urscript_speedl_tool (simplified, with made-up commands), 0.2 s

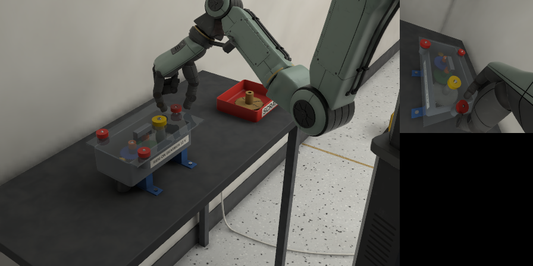R -63 590 1084, 0 100 0, -98 0 -20, 22, tips 20 27 149, 20 85 150, 8 52 86, -13 50 75. Camera 1528, 0 53 85, 100 0 0

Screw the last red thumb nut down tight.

speedl(in_tool([0.019, -0.021, 0.000, 0.00, 0.00, 0.00]), a=5)
rq_move(207)
set_thumb([0.000, 0.000, 0.000])
set_index([0.000, 0.000, 0.000])
set_middle([0.000, -0.001, 0.007])
set_ring([0.000, -0.007, 0.008])
